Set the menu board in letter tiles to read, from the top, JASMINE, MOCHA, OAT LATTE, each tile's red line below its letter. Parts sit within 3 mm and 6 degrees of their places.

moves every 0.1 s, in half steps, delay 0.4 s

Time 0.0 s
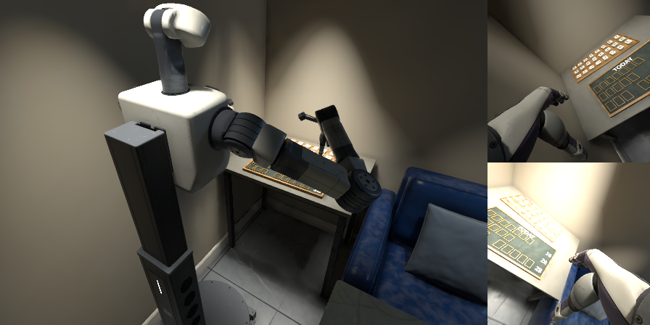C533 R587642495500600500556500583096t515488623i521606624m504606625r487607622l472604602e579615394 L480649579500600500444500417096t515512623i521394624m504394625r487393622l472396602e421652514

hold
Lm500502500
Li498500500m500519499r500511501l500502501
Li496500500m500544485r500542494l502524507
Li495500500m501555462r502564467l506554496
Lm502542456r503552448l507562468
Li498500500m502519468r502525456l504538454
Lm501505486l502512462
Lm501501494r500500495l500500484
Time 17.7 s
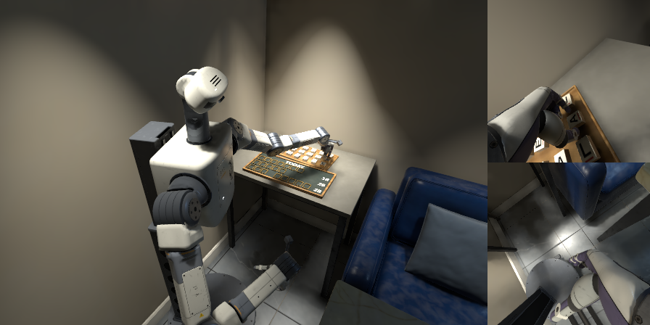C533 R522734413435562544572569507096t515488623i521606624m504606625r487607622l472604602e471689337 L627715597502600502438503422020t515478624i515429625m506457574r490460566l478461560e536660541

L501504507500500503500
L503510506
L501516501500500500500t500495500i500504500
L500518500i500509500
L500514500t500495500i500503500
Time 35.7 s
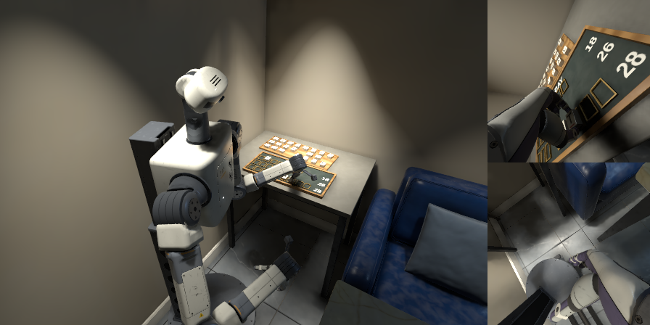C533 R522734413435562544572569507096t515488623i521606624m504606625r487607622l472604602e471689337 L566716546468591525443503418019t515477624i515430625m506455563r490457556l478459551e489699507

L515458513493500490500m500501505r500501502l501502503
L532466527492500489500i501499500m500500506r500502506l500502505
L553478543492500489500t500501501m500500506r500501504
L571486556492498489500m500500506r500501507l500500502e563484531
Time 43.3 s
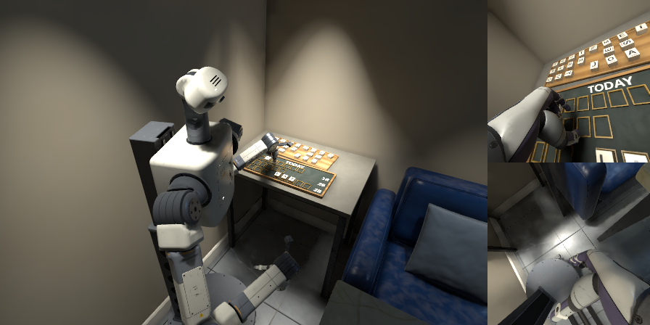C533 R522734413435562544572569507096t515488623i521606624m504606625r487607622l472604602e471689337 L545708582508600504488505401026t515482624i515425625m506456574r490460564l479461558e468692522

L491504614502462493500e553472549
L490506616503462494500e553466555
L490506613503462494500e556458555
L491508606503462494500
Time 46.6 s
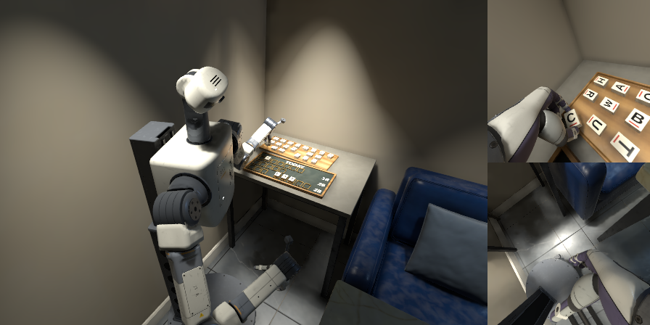C533 R522734413435562544572569507096t515488623i521606624m504606625r487607622l472604602e471689337 L538708634518598511538503408017t515476624i515430625m507456567r490460560l479460554e489682542

L498498421497538500500m500499498r499499499l500499499
L498502421497538500500
L498502421499538499500e438506465
L497504419499540499500r500498499l500499499
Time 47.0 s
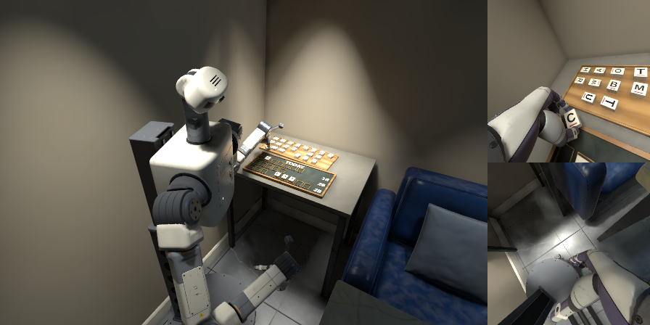C533 R522734413435562544572569507096t515488623i521606624m504606625r487607622l472604602e471689337 L538707617520598506513503401017t515476624i515430625m507456564r490459557l479460552e477688532

L496504421500540500500
L498506424500540500500
L500508431499538499500
L498514446497538500500
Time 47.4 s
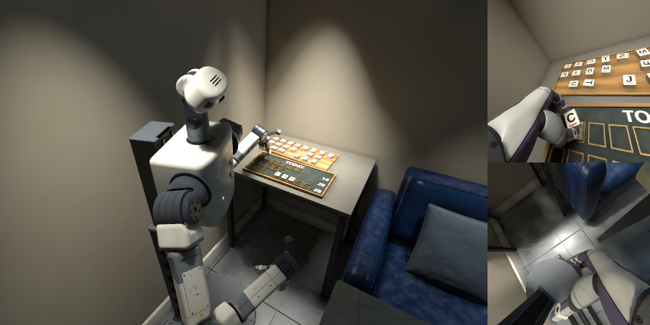C533 R522734413435562544572569507096t515488623i521606624m504606625r487607622l472604602e471689337 L538707600521598500486503401018t515476624i515430625m507455563r490458556l478459551e465690525

L498520460497538500500
L499524479500532500500
L500526492500524500500
L500516500
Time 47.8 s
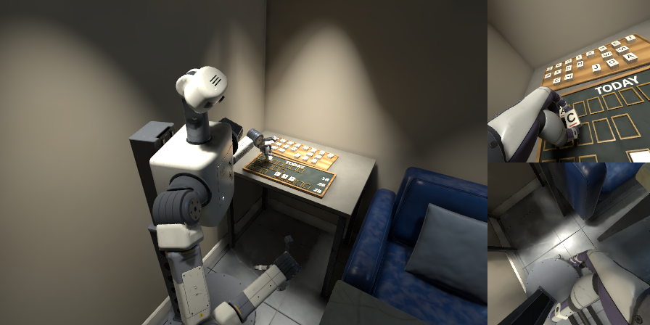C533 R522734413435562544572569508096t515488623i521606624m504606625r487607622l472604602e471689337 L537709586520598494460502408018t515476624i515430625m507455563r490457556l478458550e455689519

L501506501499504499500
hold
hold
hold
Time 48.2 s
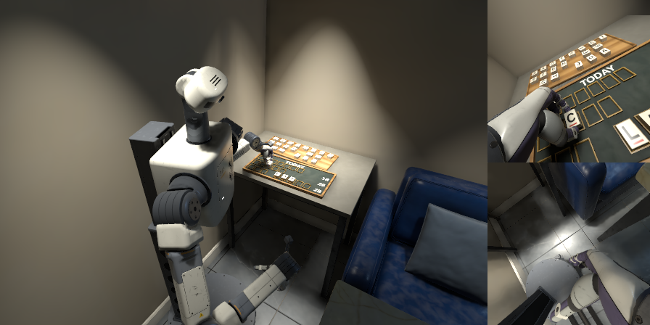C533 R522734413435562544572569507096t515488623i521606624m504606625r487607622l472604602e471689337 L537713583518598491445502417018t515476624i515430625m507455563r490457556l478458550e451687519

L497508500500502500500
L497514500t501489498i501511498
L499516499500502500500t500496499i500504499
L500510500t500501500i500499500
L500506500t500503500i500497500
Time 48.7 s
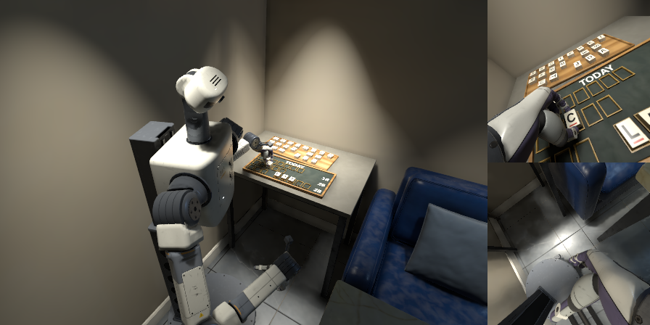C533 R522734413435562544572569507096t515488623i521606624m504606625r487607622l472604602e471689337 L537714583519598490444502417018t515476624i515430625m507455563r490457556l478458550e450687519

L500500500t500505500i500495500
L500482497501500501500t500506500i500494500m500501505r500502504l500502504
L503464500503500503500i500497500m500501506r500501503l500501503
L520460503504500504500t500502500m500499507r500502507l501502506
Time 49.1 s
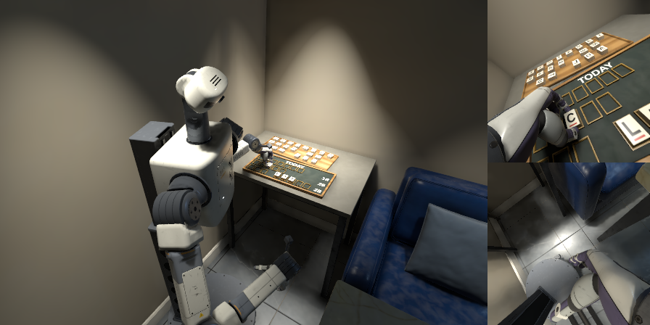C533 R522734413435562544572569507096t515488623i521606624m504606625r487607622l472604602e471689337 L537716583518598490443502418021t515477625i515428625m507455563r490457556l478458550e450687519

L540468506504500504500i500501500m500500506r500500504l501501503
L565480509503500506500m500500505r500500504l500500502
L582486513503500506500m500501504r500500502l500500502
L596490516503500506500r500500502
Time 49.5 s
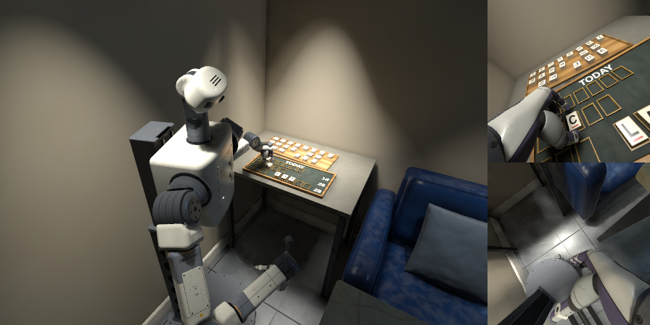C533 R522734413435562544572569507096t515488623i521606624m504606625r487607622l472604602e471689337 L537712583517598491443503418028t515483625i515423625m507456567r490458559l478460553e450686520

L603494514504500504500
L607496516504500504500r500500502l501500502
L606498514506500506500r500501501
L606498517506498506500r500501501
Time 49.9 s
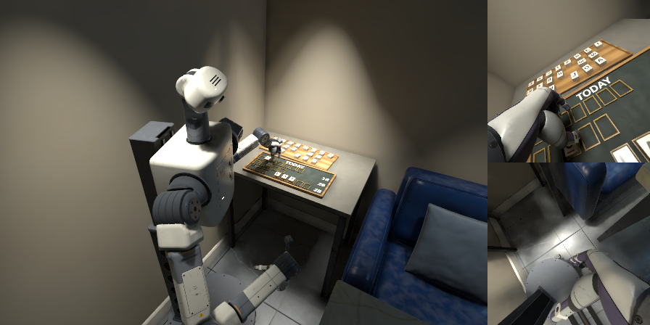C533 R522734413435562544572569507096t515488623i521606624m504606625r487607622l472604602e471689337 L550708585514599493443502418027t515483625i515424625m507456574r490459564l478460557e460686528

L604502516504498504500e593476532
L606504517504500504500
L604506516504500504500
L600508514504500504500
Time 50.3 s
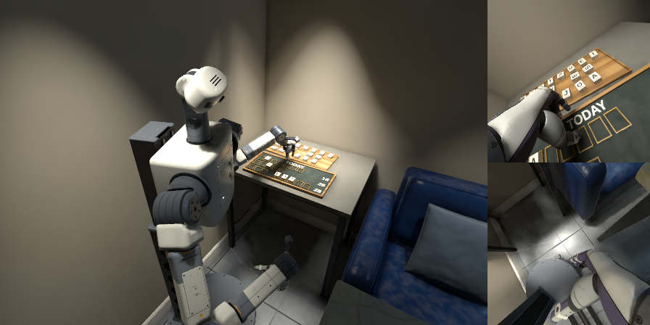C533 R522734413435562544572569507096t515488623i521606624m504606625r487607622l472604602e471689337 L574707589509600496443502418027t515483625i515424625m507456574r490459566l479461559e483684539

L592512511504500504500
L573518510504500504500
L556522506504500504500
L531526503
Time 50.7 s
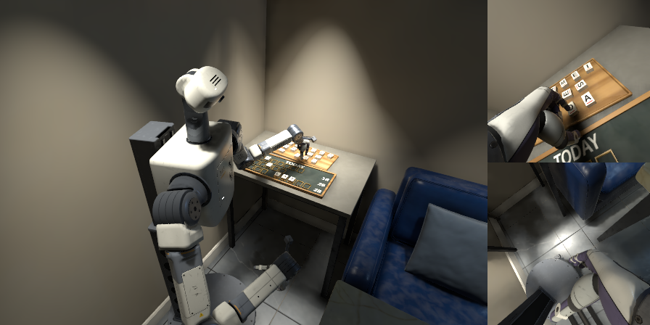C533 R522734413435562544572569507096t515488623i521606624m504606625r487607622l472604602e471688337 L595708593505600499443502418027t515483625i515424625m507456574r490460566l479461559e503678543

L511526500503500503500
L500518497
L499508499
hold
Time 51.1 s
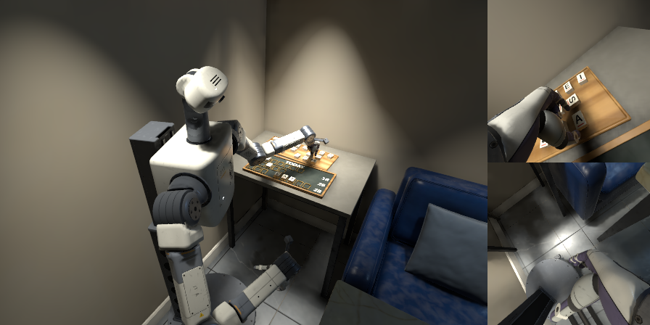C533 R522734413435562544572569507096t515488623i521606624m504606625r487607622l472604602e471688337 L607712595502600501443502418027t515483625i515424625m507456574r490460566l479461559e515674543

hold
hold
L500510500
L501520499t500495500i500505500
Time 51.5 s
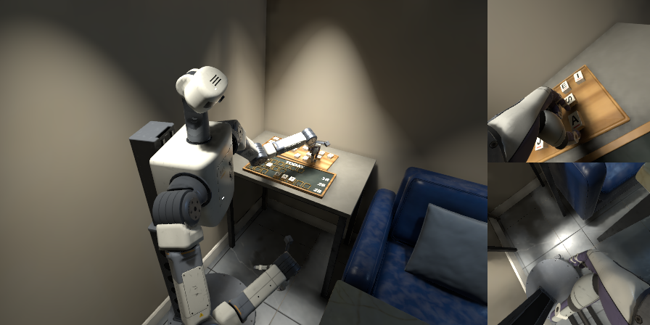C533 R522734413435562544572569507096t515488623i521606624m504606625r487607622l472604602e471688337 L607714595501600502443502418027t515483625i515424625m507456574r490460566l479461559e516674542

L501520499
L501512501t500495500i500505500
Lt500495500i500505500
Lt500499500i500505500
Lt501495499i501505499
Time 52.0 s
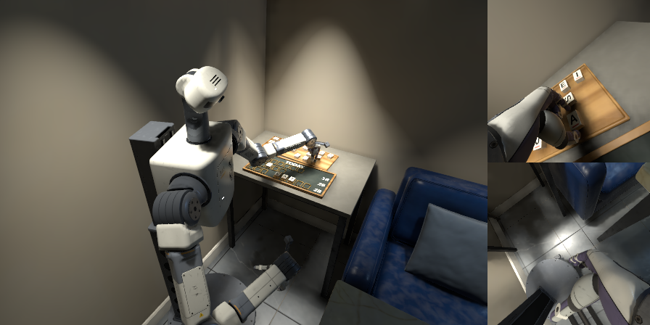C533 R522734413435562544572569507096t515488623i521606624m504606625r487607622l472604602e471688337 L607717595501600502443502418024t515481625i515426626m507456574r490460566l479461559e516675541

L500496500t501490497i501510497m500500497r500500497l500500498
L500478500t502485496i502513496
L496456499t501486497m500500497r500500497l501500497
L480452491500498500500t501486497i502514497m500500497r500500497
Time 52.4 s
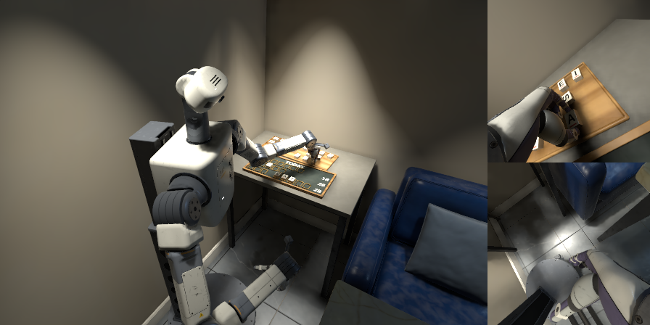C533 R522734413435562544572569507096t515488623i521606624m504606625r487607622l472604602e471688337 L607718595501600502443502418020t515478625i515430626m507456574r490460566l479461559e516675541

L459462481m500500497l501499498
L434478469m500500497r500500497l500500498
L416484462
L399490453m500500497r500500497l500500498
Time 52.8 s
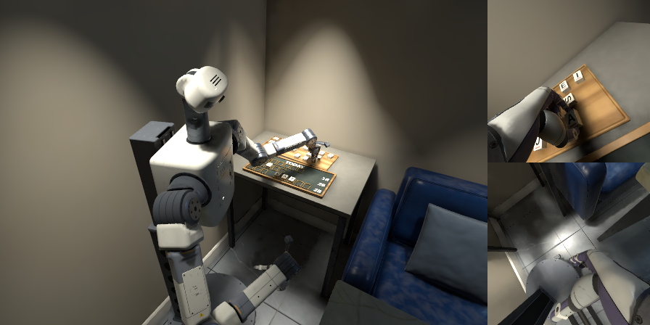C533 R522734413435562544572570507096t515488623i521606624m504606625r487607622l472604602e471688337 L607712595501600502443503418018t515477624i516431625m507456571r490460563l479461557e514674543

L390492450
L386496449m500500497r500499497l500499498e389530477
L388500450e390524473
L393506453m500499498l500499498e396520467
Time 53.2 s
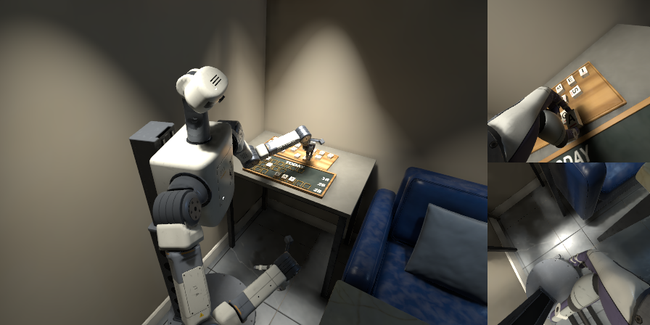C533 R522734413435562544572570507096t515488623i521606624m504606625r487607622l472604602e471688337 L593708588501600502444503417018t515477624i516431625m507456568r490460560l479460555e499681541

L403510458e404514462
L424516465m500499498r499499499l500499499
L442522472
L469528485
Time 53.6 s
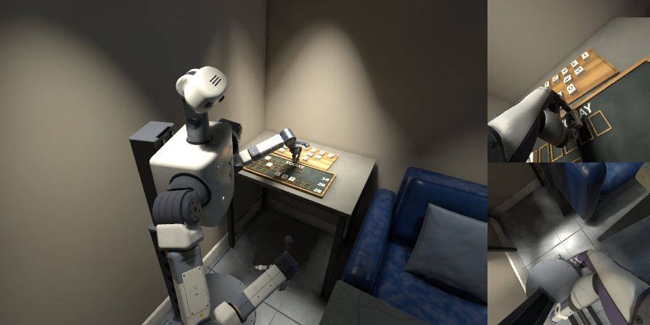C533 R522734413435562544572569508096t515488623i521606624m504606625r487607622l472604602e471689337 L571707578502600503444503417018t515477624i516431625m507456564r490459557l478459552e477686536

L489528494
L499520499
hold
hold
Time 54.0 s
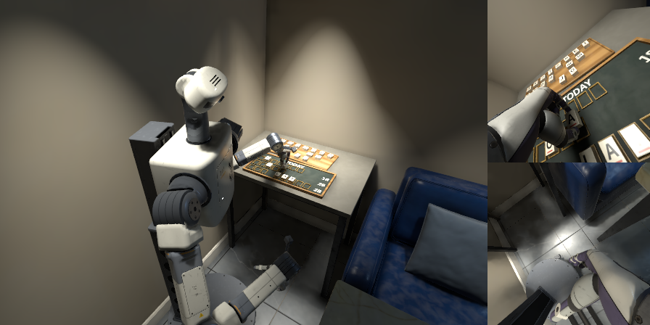C533 R522733413435562544572569507096t515488623i521606624m504606625r487607622l472604602e471689337 L557709572502600502444503417019t515477624i516431625m507455562r490458556l478458551e466687530

hold
hold
L501506501
L500514500499498499500t501489498i501510498r500499500
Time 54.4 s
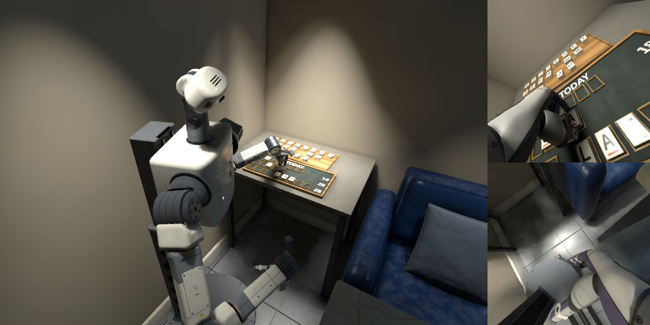C533 R522734413435562544572569507096t515488623i521606624m504606625r487607622l472604602e471689337 L555713571501600502444502417019t515477624i516431625m507455562r490458556l478458551e464688528

L500516500t500496499i500503499
L500512500t500501500i500499500r500501500
Lt500503500i500497500r500501500
L500498500t500505500i500496500
L500480500
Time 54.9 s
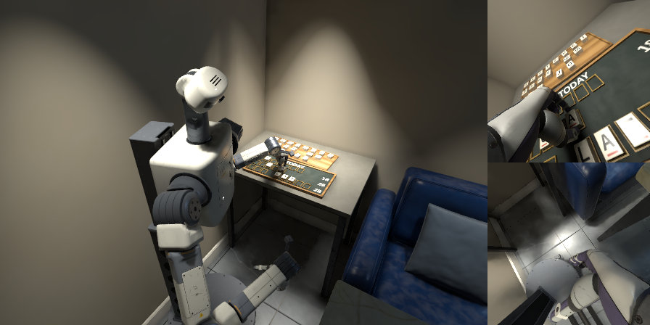C533 R522734413435562544572569507096t515488623i521606624m504606625r487607622l472604602e471689337 L555715571502600501445502417019t515477624i516431625m507455562r490458556l478458551e464688527

L501462501i500497500m500501503r500501502l500501501
L513450510500500497500m500501506r500501504l500501503
L524446522m500500507l500501503
L538438536497500497500m500500506r500500506l501501506
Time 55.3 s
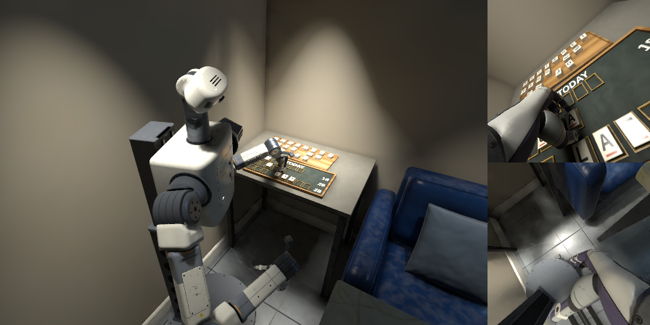C533 R522734413435562544572569507096t515488623i521606624m504606625r487607622l472604602e471689337 L556716571502600501445502417024t515480624i515427625m507455562r490459556l478458551e464689527

L549430547497498497500m499500506e563476559
L559422555496498496500r500500504l501501504e573468563
L563418559497498494500m500500503r500500502l501501502
L561422557r500500502l500500501
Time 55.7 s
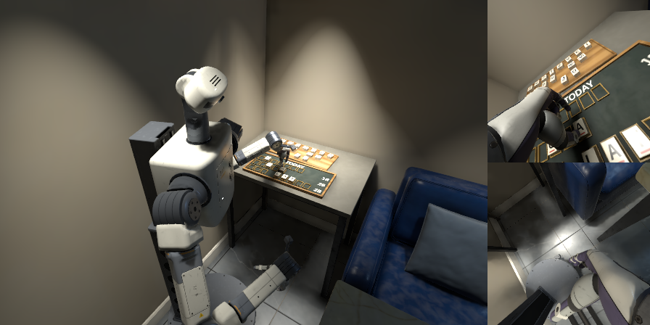C533 R522734413435562544572569507096t515488623i521606624m504606625r487607622l472604602e471689337 L560704575503600501445503417027t515482624i515425625m507456569r490460561l478460555e470687533

L556430552499498496500m500500501l500500501
L543450542499498496500
L533468532499500496500
L518486519
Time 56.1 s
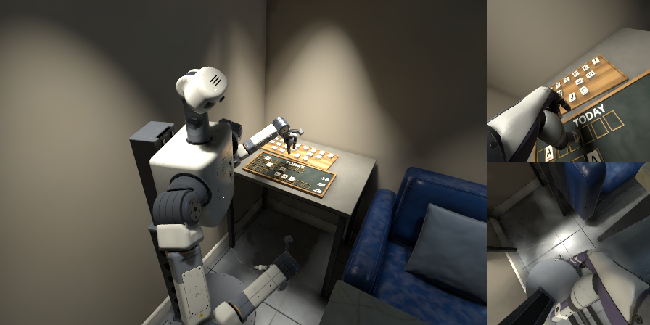C533 R522734413435562544572569507096t515488623i521606624m504606625r487607622l472604602e471689337 L572688586506600499446502416027t515482624i516425625m506456574r490460565l479461559e485679545

hold
L500500500
hold
hold
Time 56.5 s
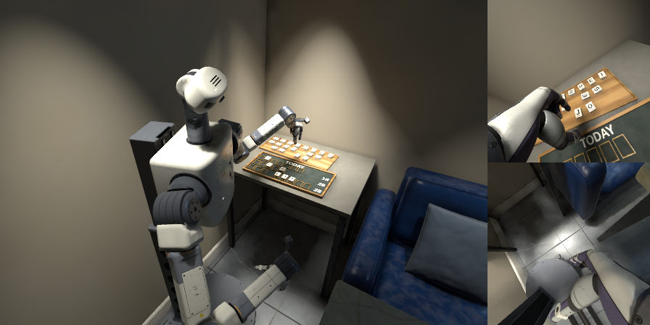C533 R522734413435562544572569507096t515488623i521606624m504606625r487607622l472604602e471689337 L579681593508600498446503416027t515482624i516425625m506456574r490460566l479461560e493674550

hold
hold
R500508500e500508500 L500508500e499506501
R500522500e500522500 L500522500e499522501
R500540500e500538500 L500540500e500538500
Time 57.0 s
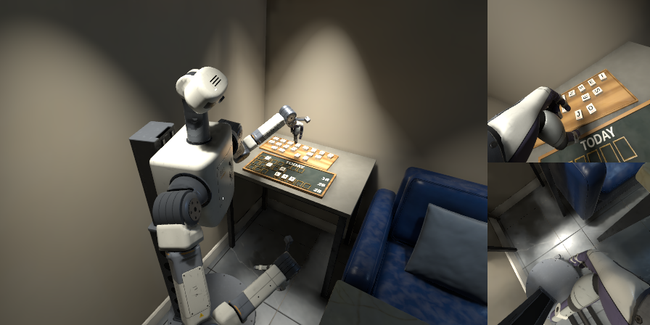C533 R522734413435562544572569507096t515488623i521606624m504606625r487607622l472604602e471689337 L579681593509600498446503416027t515482624i516425625m506456574r490460566l479461560e493674550

R500552500e499546501 L500554500e497548497
R500556500e499546501 L500556500e497550497
R500552500e499546501 L500552500e497548497
R500544500e500544500 L500544500e500544500
R500542500e500544500 L500544500e500544500
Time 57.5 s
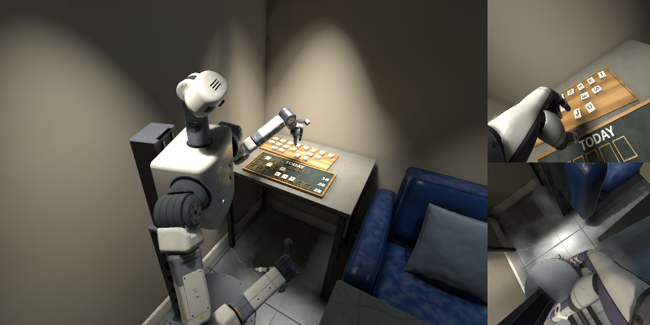C533 R522738413435562544572569507096t515488623i521606624m504606625r487607622l472604602e471693337 L579685593509600498446503416027t515482624i516425625m506456574r490460566l479461560e493678550

R500540500e500544500 L500540500e500544500
R500544500e500544500 L500544500e500544500
R500540500e501544499 L500540500e501542501
R500528500e503540497 L500528500e504536504
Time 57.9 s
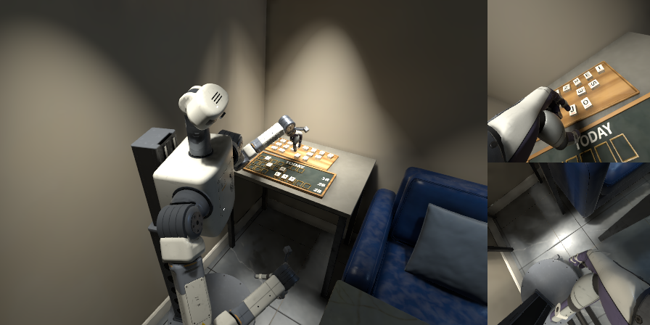C533 R522749413435562544572569508096t515488623i521606624m504606625r487607622l472604602e471704337 L579697593509600498446503416027t515482624i516425625m506456574r490460566l479461560e492690550

R500512500 Le504518504
hold
hold
hold
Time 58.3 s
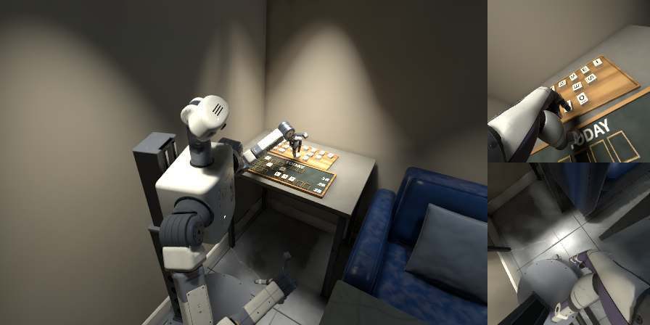C533 R522757413435562544572570507096t515488623i521606624m504606625r487607622l472604602e471711337 L579704593509600498446503416027t515482624i516425625m506456574r490460566l479461560e492696550

hold
L514494512499498499500
L528486526497498497500
L546486545496498496500
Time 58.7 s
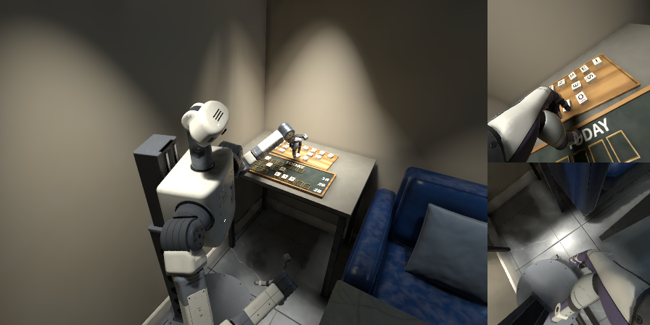C533 R522758413435562544572569507096t515488623i521606624m504606625r487607622l472604602e471713337 L579705593509600498446503416027t515482624i516425625m506456574r490460566l479461560e493698550

L557496556497498494500
L567504566497498494500
L571510568497498494500
L574512570497498494500
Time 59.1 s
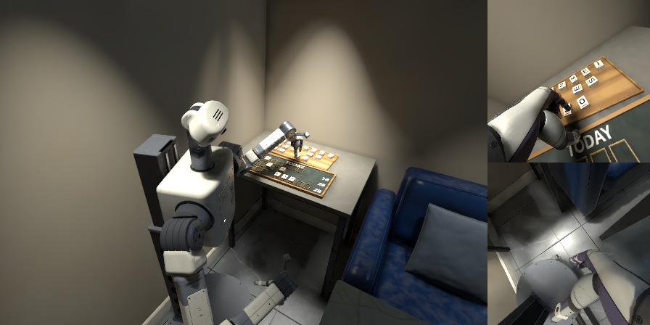C533 R522758413435562544572569507096t515488623i521606624m504606625r487607622l472604602e471713337 L582703596510599497447502415027t515482624i516425625m506456574r490460566l479461560e495697551

L575516572497498494500
L573520569499498496500
L564524563500498494500
L553528552499498493500
